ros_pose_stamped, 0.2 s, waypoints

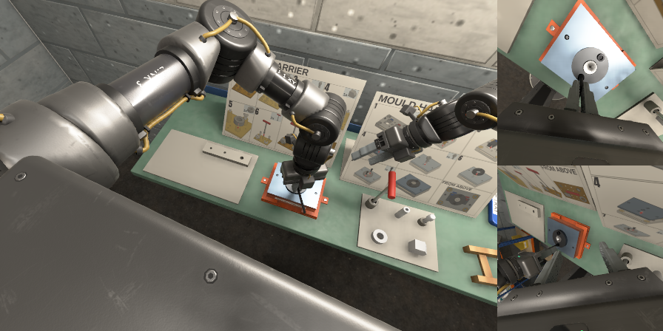R 586 -112 169, -15 52 -84, 47 -71 -52, 70. L 463 32 92, 1 0 -100, 54 -84 0, 5. Base. Head 25 58. Camera 113 29 730, 48 22 -85, 42 -91 0
right_pose: {position: {x: 0.5859, y: -0.1119, z: 0.1689}, orientation: {x: -0.925, y: -0.256, z: 0.003, w: 0.280}}
right_gripper: {position: 0.0698}
left_pose: {position: {x: 0.4629, y: 0.0322, z: 0.0918}, orientation: {x: 0.959, y: 0.283, z: 0.002, w: 0.001}}
left_gripper: {position: 0.0054}
base: {forward: 0.0000, left: 0.0000, turn_left: 0.000}
head: {pan: 0.432, tilt: 1.017}

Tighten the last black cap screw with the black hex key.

right_pose: {position: {x: 0.5858, y: -0.1120, z: 0.1692}, orientation: {x: -0.925, y: -0.256, z: 0.003, w: 0.280}}
left_pose: {position: {x: 0.4618, y: 0.0326, z: 0.0916}, orientation: {x: 0.979, y: 0.203, z: 0.002, w: 0.001}}
left_gripper: {position: 0.0000}
base: {forward: 0.0001, left: 0.0000, turn_left: 0.000}
head: {pan: 0.430, tilt: 1.017}
